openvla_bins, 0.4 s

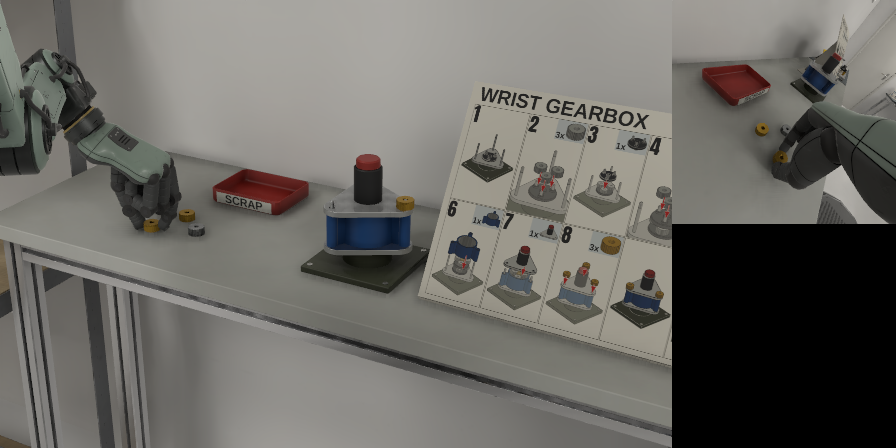R -282 -7 1702, 6 87 49, 97 7 -25, 8, tips 20 38 148, 21 77 149, 8 54 76, -13 52 67. Camera 708, 0 -91 -41

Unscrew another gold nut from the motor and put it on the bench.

128 129 128 128 128 128 22 127 123 129 128 133 129 128 128 128 128 128 128
